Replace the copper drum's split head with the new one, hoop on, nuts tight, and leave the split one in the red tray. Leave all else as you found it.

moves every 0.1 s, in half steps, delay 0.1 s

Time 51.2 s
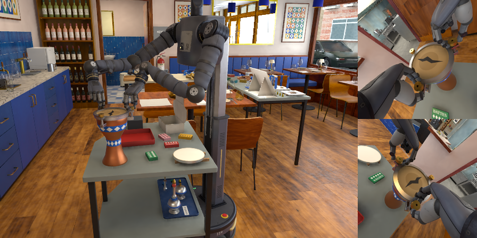C517 R394591606500600500547500412019t516529624i524564625m507564625r490542556l478542551e428542687 L438591596500600500570500571029t515475624i524431625m506433625r490459557l478459552e523569577

L501500499501612499500t500501500r500501504l501502503
L501500501501614499500r500501503l500502505
L500498500500614500500i500499500r500501506l500500503
L500500500501612501500l500500503
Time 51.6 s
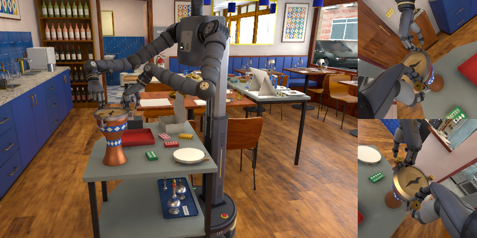C517 R394591606500600500547500412019t516529624i524564625m507564625r490542556l478542551e428542687 L438592596501600499600499496030t515476624i524431625m506430625r490460561l478461556e532558558

L499498499503606500500m501500500r500500504
L499498499503602500500r500500502l500500502e471436453
L499498499503600500500
L497498497501600499500t500499500i500501500m500501500r500500501l501500502
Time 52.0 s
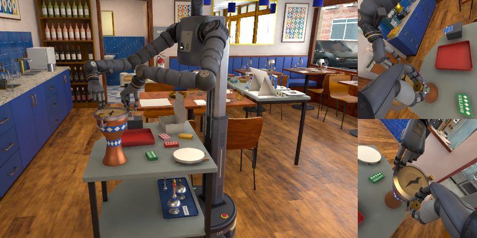C517 R394591606500600500547500412019t516529624i524564625m507564625r490542556l478542551e428542687 L438592595500600499570499428031t515476624i524430625m507430625r490460565l478460559e526545548

L497498500501594499500t500495500i500505500m500505500l501501501
L499498501501578501500
L499498501501534501500t500499500i500501500m500501500
L500500500500480500500t501489497i499505498m499505498r500500499l500500499
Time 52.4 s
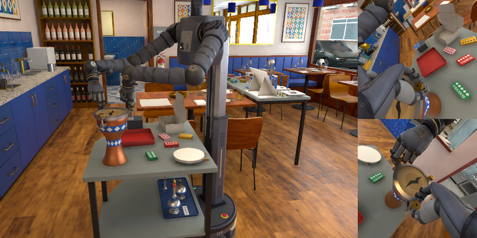C517 R394591606500600500547500412019t516530624i524564625m507564625r490542556l478542551e428542687 L437591595500600500525500403024t515473624i524434625m507434625r490460566l479461560e516543550

L503500500500436500500t502477493i499511497m499510496r500500497l500500497
L504500502500410500500t503472490i498514496m499513495l501500497e567530496
L504498502500398500500r500500497l501499497e567550514
L501498501501394501500t504476491r500500497l501499497
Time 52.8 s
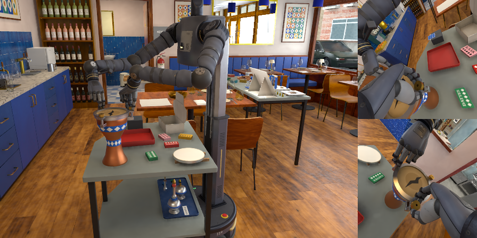C517 R394591606500600500547500412019t516529624i524564625m507564625r490542556l478542551e428542687 L438591595501600500575499433019t514469624i523434625m506436624r490460563l479461556e528549550

L500500503500394503500t503481494i499511497m500509497
L500500503499392501500t503484495i499509498m500507498r500500497l500500498
L500498503500388500500t502487496i499508498m500506498r500499497l500500498
L499500501500386500500t502490497i499506498m500505498l500500498
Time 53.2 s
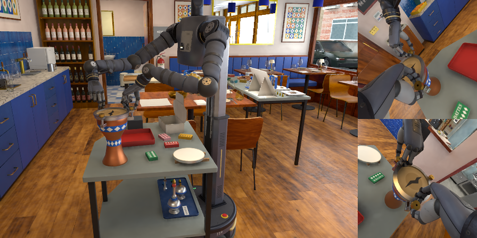C517 R394591606500600500547500412019t516529624i524564625m507564625r490542556l478542551e428542687 L438591595501600501600499506020t515470624i524434625m506436625r490460559l479460553e532560559

L499500501499386501500t502492498i499505499m500504499r500499498l500499498
L499498501499384501500t502492498m500503499r500499498
L499498501499392501500t501495499i500503499m500502499r500500499
L499500501499410499500t500499500i500501500m500501500r500500501l500501501
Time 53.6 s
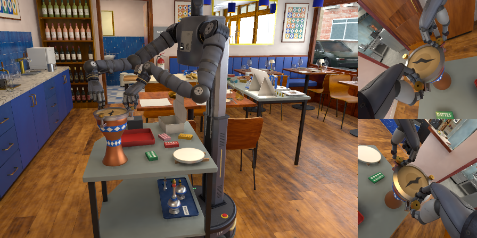C517 R394591606500600500547500412019t516529624i524564625m507564625r490542556l478542551e428542687 L438591596499600501564500577021t515471624i524435625m506436625r490459557l479459552e523570580

L500500503499446499500t500501500i500499500m500499500
L500500500499502499500t500502500i500497500m500497500r500500501
L501500499499554499500t501503500i500496500m500496500
L501500499500588500500e551480416
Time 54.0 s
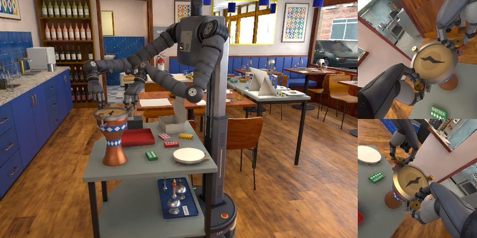C517 R394591606500600500547500412019t516529624i524564625m507564625r490542556l478542551e428542687 L438591596501600500560500580026t514474624i524432625m506433625r491459558l478460553e521571582

Rt501518494 L501498499500606500500t500502500i500499500r500500502l501500502
L501498499500612500500t500501500m500499500r500502503l500500503
L500498500501612501500t500501500r500501506
L500498500501614501500
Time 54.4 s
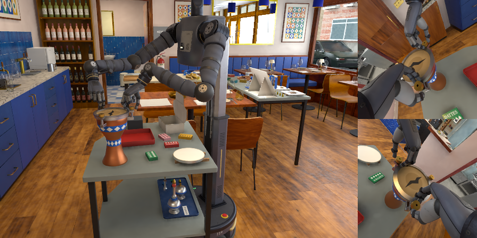C517 R394591606500600500547500412019t516530624i524564625m507564625r490542556l478542551e428542687 L438591596501600499599499513030t515476624i524431625m506431625r491461562l478460555e531562562

L500498497501612501500l500500502
L497498497501606501500m501499500
L497498497503604500500i500499500r500499501e464440457
L499500499501602499500l500500502
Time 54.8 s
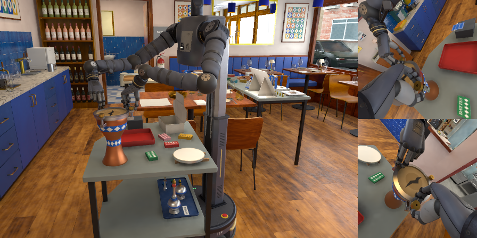C517 R394591606500600500547500412019t516530624i524564625m507564625r490542556l478542551e428542687 L438592596501600499578499438031t515476624i524431625m507430625r491460565l478460557e528549549

L497498497501600501500t500497500i500503500m500503500r499500501l501501502
L499498501503590500500t500495500i500505500m500505500
L499498501501570499500i500505500
L499498501500518500500t501492498i499503499m500503499
